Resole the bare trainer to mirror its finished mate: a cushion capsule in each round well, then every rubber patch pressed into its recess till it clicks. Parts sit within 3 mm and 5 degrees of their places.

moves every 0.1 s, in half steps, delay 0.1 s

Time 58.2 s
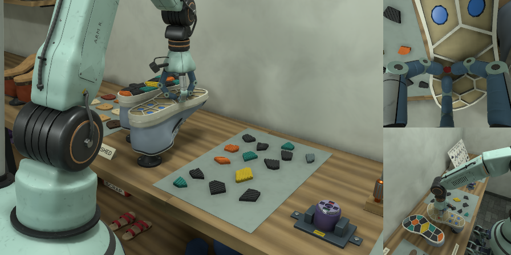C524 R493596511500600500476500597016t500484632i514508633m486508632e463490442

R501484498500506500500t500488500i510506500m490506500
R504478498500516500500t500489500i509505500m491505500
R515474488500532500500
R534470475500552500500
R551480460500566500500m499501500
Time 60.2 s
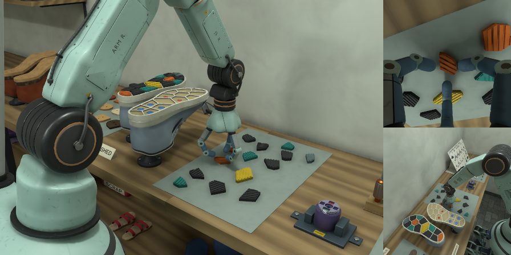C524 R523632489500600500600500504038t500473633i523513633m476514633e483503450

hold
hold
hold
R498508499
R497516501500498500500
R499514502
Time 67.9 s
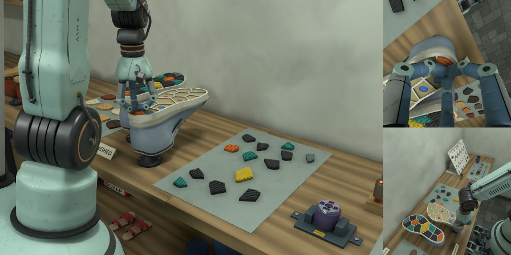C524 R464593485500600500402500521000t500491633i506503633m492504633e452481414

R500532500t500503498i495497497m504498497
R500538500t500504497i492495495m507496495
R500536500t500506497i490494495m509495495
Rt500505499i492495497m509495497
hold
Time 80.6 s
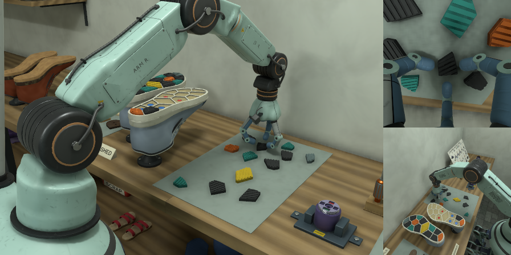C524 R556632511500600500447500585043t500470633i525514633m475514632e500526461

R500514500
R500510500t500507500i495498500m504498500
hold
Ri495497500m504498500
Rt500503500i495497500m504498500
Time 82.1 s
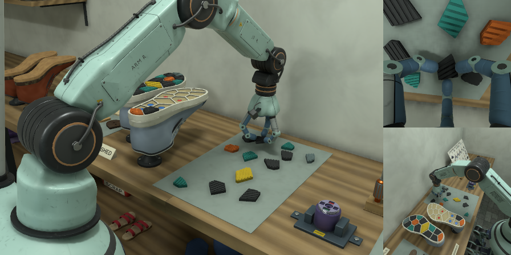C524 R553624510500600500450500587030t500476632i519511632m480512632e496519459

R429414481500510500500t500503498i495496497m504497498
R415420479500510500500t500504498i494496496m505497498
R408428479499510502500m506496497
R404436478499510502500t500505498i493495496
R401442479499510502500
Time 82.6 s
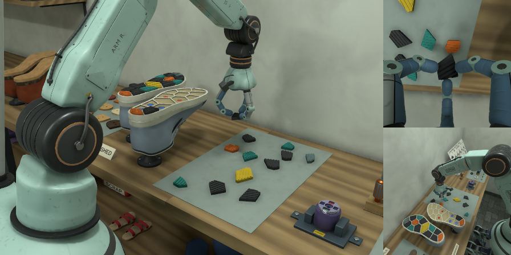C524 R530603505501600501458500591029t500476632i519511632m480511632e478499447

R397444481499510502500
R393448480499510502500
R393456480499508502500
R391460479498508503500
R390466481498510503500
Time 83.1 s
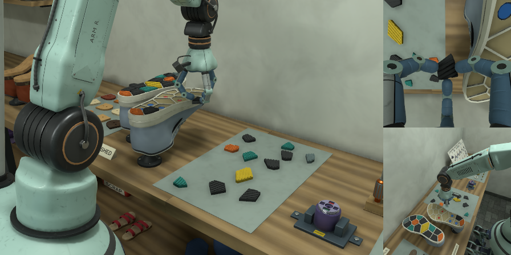C524 R501590499501600500467500594029t500476632i519511632m480511632e461487433

R387472482499510502500
R387482482499508502500
R389492483499508502500
R405508487501506503500
R430520489501504503500
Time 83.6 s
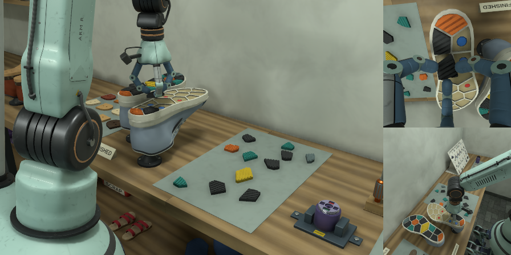C524 R474586495501600500474500596029t500476632i519511632m480511632e453483421

R458524494
R482522498
R493514500499500502500
hold
hold
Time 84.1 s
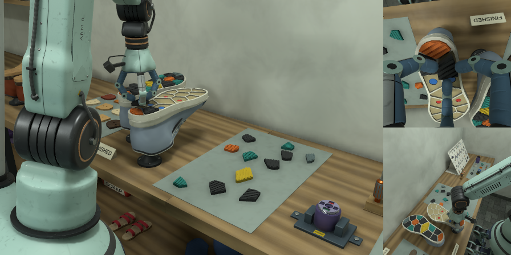C524 R466591494500600500475500597029t500476632i519511632m480511632e453482420

hold
R502506501500506500500
R501512503500510500500
R499514502t500505497i493494495m505496497
R500510500500502500500
R500508500
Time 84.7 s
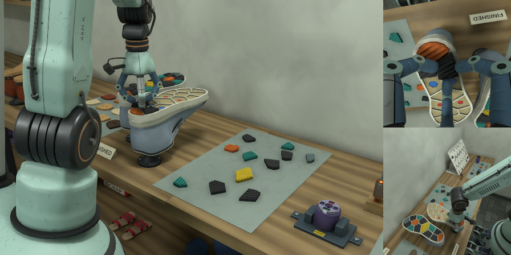C524 R466593494500600500479500598030t500476632i519511632m480511632e453483422

R500506500t500504498i495496496m504497498
Rt500501499i498499499m501499499
Rt500499500i501501500m499500500
Rt500497500i503502501m498501500
hold
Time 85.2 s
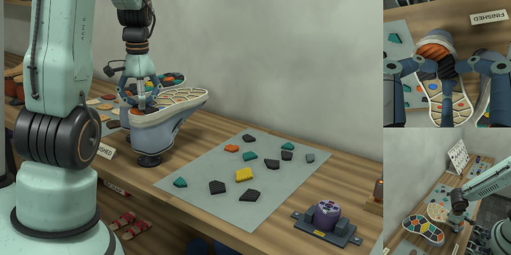C524 R466594494500600500480500598030t500476632i519511632m480512632e453483423

Rt500499500i503502500m498501500
hold
R500494500
R500488500t500506500i496498500m504498500
R500490500
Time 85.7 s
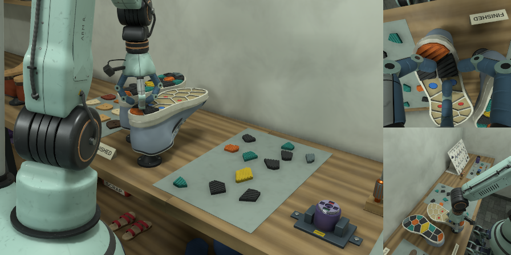C524 R466593494500600500480500598035t500474632i523513632m478513632e453483422

R500494500
R500496500t500503500i496498500m504498500
Ri496498500m504498500
R500498500t500503500i496498500m504498500
Rt500503500i496497500m504498500
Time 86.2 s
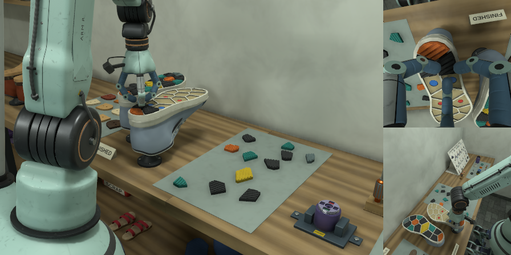C524 R466592494500600500480500598022t500481632i516510632m484509632e453482421

Rt500504500i496497500m504497500
R500502500t500504500i496497500m504497500
R498504499t500504500i496498500m504497500
R498504499t500504500i496498500m504498500
R500504500t500504500i496498500m504498500
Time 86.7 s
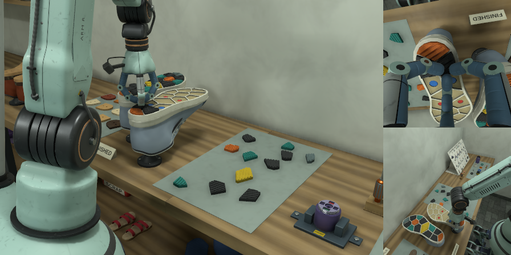C524 R466592494500600500480500598009t500487632i511506633m490506632e453483421

R500506500t500504500i496498500m504498500
R500510500t500504500i496498500m504498500
R500514500t500504500i496498500m504498500
R500516500t500505501
R500524500t500501499i498499499m502499499
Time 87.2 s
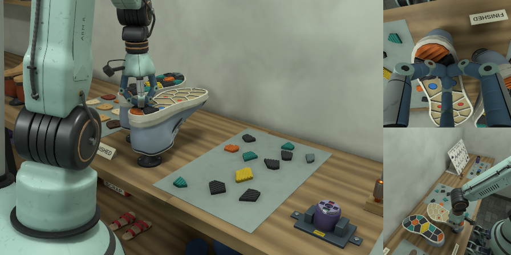C524 R466594494500600500480500598000t500492633i507504633m493503633e453483422

R500532500t500503497i494497496m505497496
R500538500t500505496i491495494m508495494
R500536500t500506497m509495495
R501534498
Rt500505499
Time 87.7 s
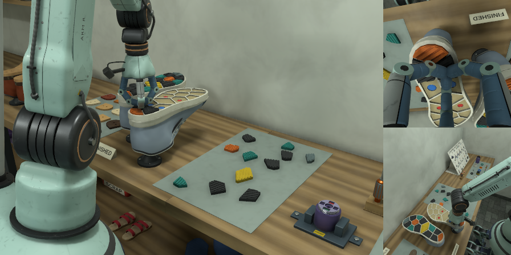C524 R466595494500600501480499598000t500493629i506503629m494503629e454483423

hold
R501528498m508496498
R501508498t500501501i496499500m504499500
R501488498t500495502i503503502m497503502
R508478498500496500500t500480504i518511503m482511503
R523474498500490500500t500477503i521513502m479513502
R550482498500482500500t500482502i517510501
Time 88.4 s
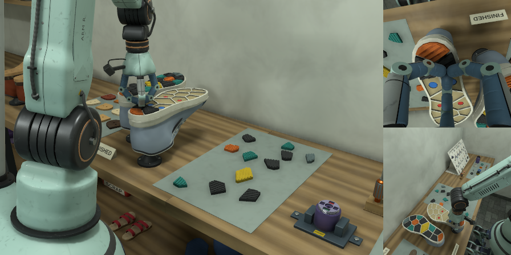C524 R467592494500600500477500597019t500481633i515509632m485508632e453483421

R577490497500476500500m491505500
R600500495500472500500
R612508496500470500500t500499499
R616516496501470498500
R618522497501472498500t500500499
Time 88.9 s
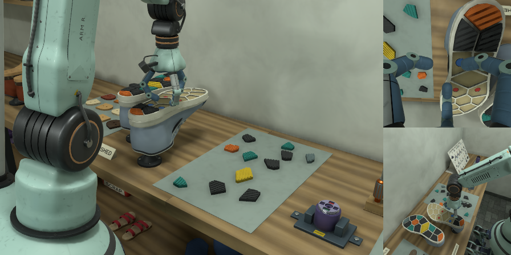C524 R491591493499600500455499589048t500468633i527516633m473516632e458484427

R615528498499472497500
R611534500499470497500
R610542502501470498500
R608552505501472498500
R601562508499472497500
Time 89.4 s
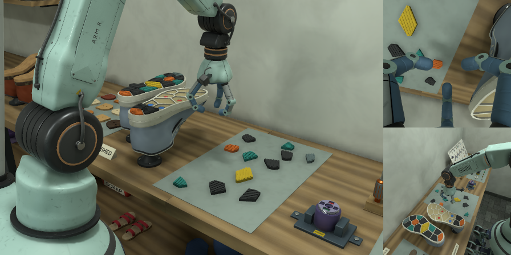C524 R519599492499600500434499575048t500468633i527516633m472516632e470491437

R591572511499470497500
R575584514501472498500
R556594516501478498500
R533590515502484497500
R514574512502490497500
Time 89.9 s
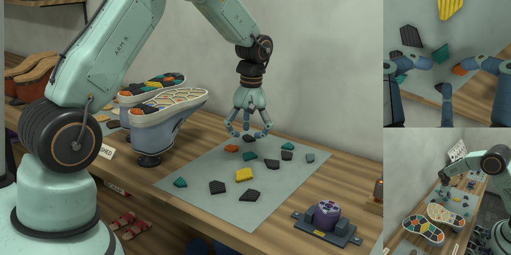C524 R542619495499600500417499556048t500468633i527516633m472516632e488506449

R502550508
R499532504
R499516502
hold
R498500499500498500500
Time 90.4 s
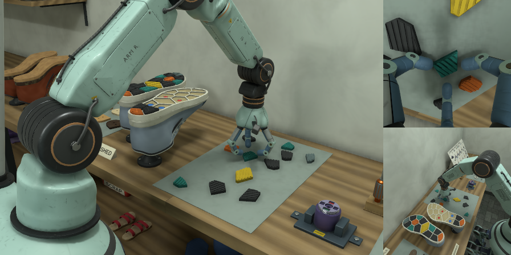C524 R544632496500600500415500553048t500468633i527516633m472516632e493512454

hold
R500500500
hold
R500508500
R500516500
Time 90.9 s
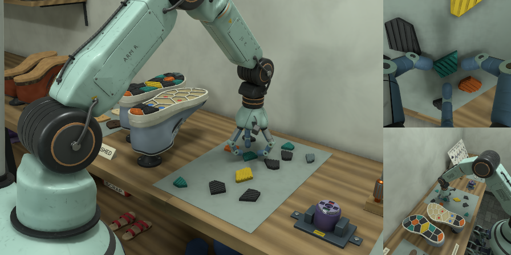C524 R544632496500600500414500552048t500468633i527516633m472516632e493512454

R500516500
R500510500t500504500i496497500m504498500
hold
Ri496497500m504498500
Rt500504500i496498500m504498500
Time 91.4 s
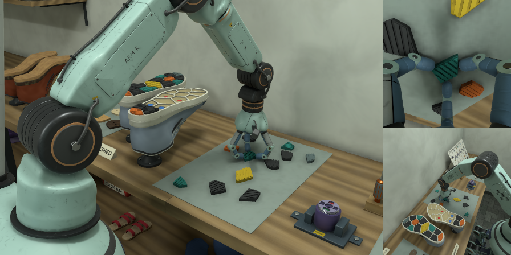C524 R544635496500600500414500552040t500472633i524513633m476514632e494514454

Rt500506500i496498500m504498500
Ri495498500m504497500
Rt500501499i498499499m502498499
Rt500503497i495497496m505496496
Rt500506496i492495495m508495495
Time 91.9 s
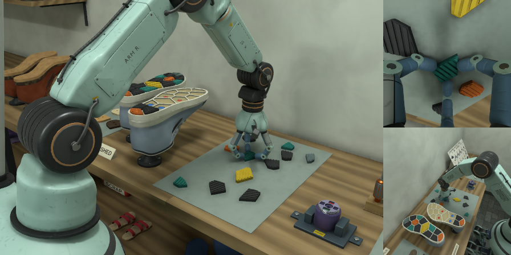C524 R544635496500600500414500552036t500473633i522513633m478513633e494514454

Rm508495495
R500498500500502500500i494496497
R500488500500512500500i497498498m506493496
R500474500500524500500i498498499
R500452500500544500500t500507496m504492496
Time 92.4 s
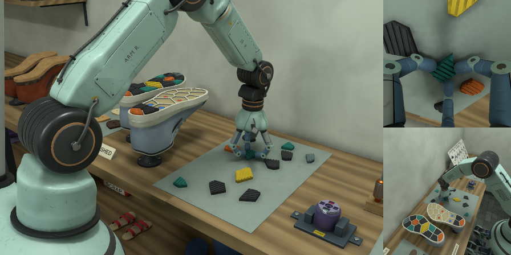C524 R544632496500600500420500559032t500474633i518510631m480514632e493512454

R497430501500562500500
R492414502499572502500
R486404503499574502500
R477402502497574501500
R467404502497576501500m504491496
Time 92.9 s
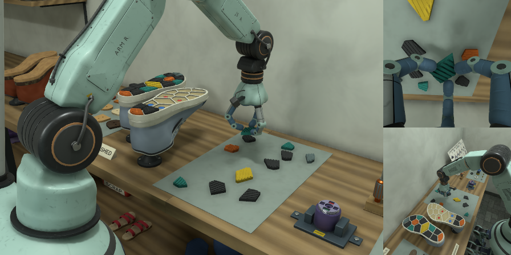C524 R541612497500600500465500594031t500474633i518510631m480514632e487504449

R456410504500576500500
R443418505500576500500
R429430505499576502500i499499499m504491496
R418442507499576502500
R412458508499574502500
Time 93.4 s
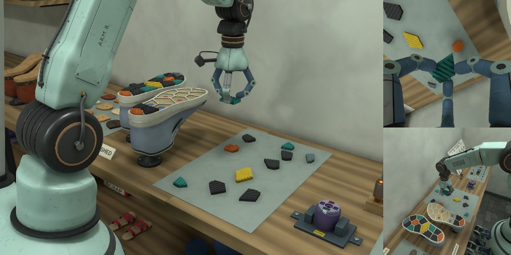C524 R526590498501600500535500594032t500473633i517510631m480513632e473493440

R405468508499576502500i500499500m504490496
R401480508499576502500
R401490508500574500500
R401498508500574500500
R401504508501574503500
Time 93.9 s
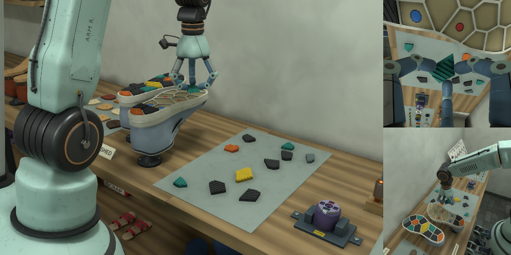C524 R500583500501600500587499549032t500473633i518510631m479513632e460486432

R400510509501570503500
R405516508499560502500
R423524506499542502500i501499500m505491495
R443528505502528501500
R467526502502514501500t500506496i502500501m504493496
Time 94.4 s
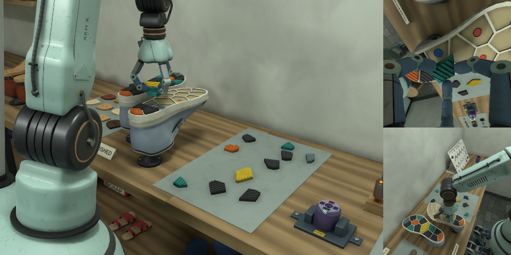C524 R476587502501600499600499498032t500473633i518510631m478513632e455484428

R484520502t500505497m504494497
R494510501i498500498m505495497
Rt500503498i499501499m503497498
hold
Rt500504498m503495497
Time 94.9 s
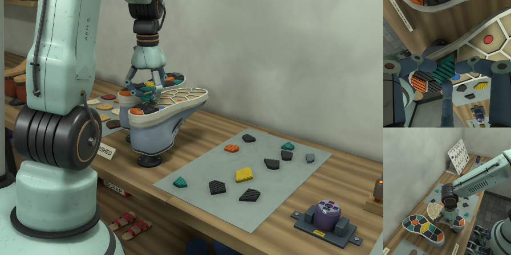C524 R472591503500600500600500494033t500474632i518511631m478514633e455484429

Rt500503499m503496498
R502502504500506500500
R506504506500512500500
R504510505
R502514501
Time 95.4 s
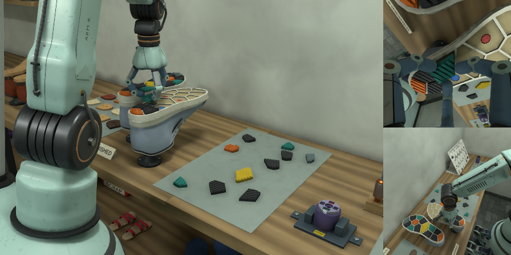C524 R473591504500600500599500489033t500473632i518511631m478514632e456485430

R500514500
R500510500
R500508500
Rt500502499m502497498
R500502500t500501500m501499500
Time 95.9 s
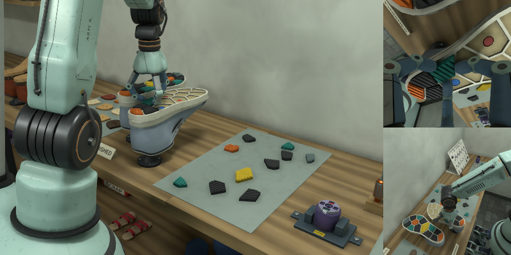C524 R473594504500600500599500489033t500473632i518511631m478514633e456485432

Rt500499500i501501500m499500500
Rt500497500i502501500m498501500
hold
Rt500499500i503502500
Ri504502501
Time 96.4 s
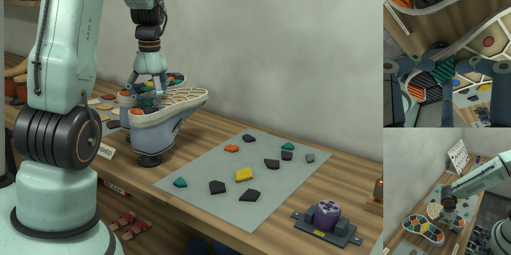C524 R473595504500600500599500489038t500471633i520512631m476515633e456485432

R500492500t500501500
R500484500t500502500i498498502m504497500
R498486499t500506500i497498501
R498492499t500506500m504497500
R498496499i496498500m504497500
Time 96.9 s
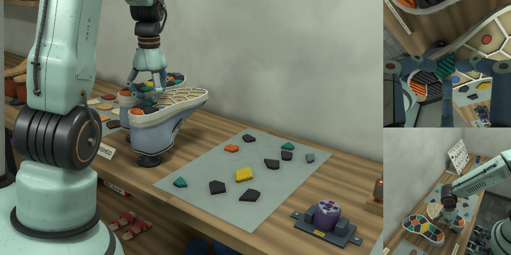C524 R473592504500600500599500489031t500476633i520512632m479512633e456485430

R498496499t500503500i496498500m504497500
Rt500503500i496498500m504497500
R498498499t500503500i496498500m504497500
R498500499t500504500i496498500m505498500
R498502499t500504500i496497500m505498500
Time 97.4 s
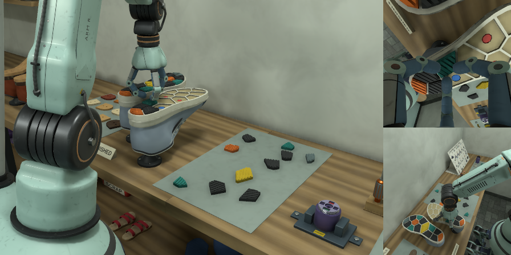C524 R472591503500600500599500489019t500481633i515509633m485508633e455485430

R498504499t500504500i496497500m505498500
R498504499t500504500i496497500m504497500
R498506499t500504500i496498500m504497500
R498506499t500505500i495498500m505497500
R498510499t500505500i495498500m505497500
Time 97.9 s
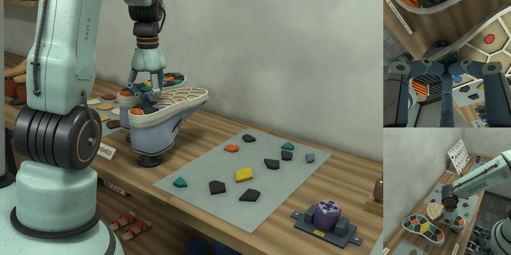C524 R472593503500600500599500489005t500487633i509505633m492505633e456485430

R500512500t500505500i495497500m505497500
R500516500t500505500
R500524500t500505500
R500532500t500501499i498499499m503499499
R500538500t500503497i494497496m506497496
